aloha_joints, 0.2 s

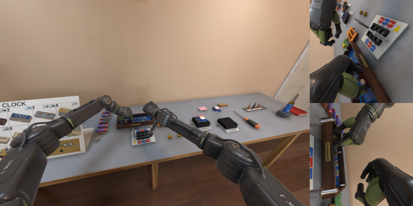R joints 75 -5 -83 52 19 -22 14, 689 176 905, 77 7 -63, 24 89 39, 4, tips 17 33 106, 18 61 108, 7 44 74, -10 40 66, -22 39 59. L joints 74 47 -73 60 101 -57 -71, 637 325 835, 29 16 -94, -36 93 5, 11, tips 15 -28 124, 15 -63 125, 6 -45 63, -10 -43 56, -22 -42 51. Torso joints 343. Base. Camera 112 22 1335, 84 18 -52, 21 -98 0
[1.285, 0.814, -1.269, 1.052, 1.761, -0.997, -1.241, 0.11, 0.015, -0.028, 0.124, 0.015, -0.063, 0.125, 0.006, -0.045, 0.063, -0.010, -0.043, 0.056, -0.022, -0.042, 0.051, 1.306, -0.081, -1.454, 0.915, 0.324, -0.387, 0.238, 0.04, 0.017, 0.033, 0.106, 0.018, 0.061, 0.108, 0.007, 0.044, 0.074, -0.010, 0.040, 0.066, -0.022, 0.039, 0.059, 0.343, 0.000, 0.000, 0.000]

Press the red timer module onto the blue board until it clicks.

[1.283, 0.812, -1.268, 1.051, 1.761, -0.996, -1.243, 0.00, 0.016, -0.037, 0.122, 0.016, -0.054, 0.122, 0.006, -0.045, 0.063, -0.011, -0.042, 0.056, -0.021, -0.042, 0.051, 1.306, -0.081, -1.454, 0.915, 0.324, -0.387, 0.238, 0.04, 0.017, 0.033, 0.106, 0.018, 0.061, 0.108, 0.007, 0.044, 0.074, -0.010, 0.040, 0.065, -0.021, 0.040, 0.059, 0.343, 0.000, 0.000, 0.000]
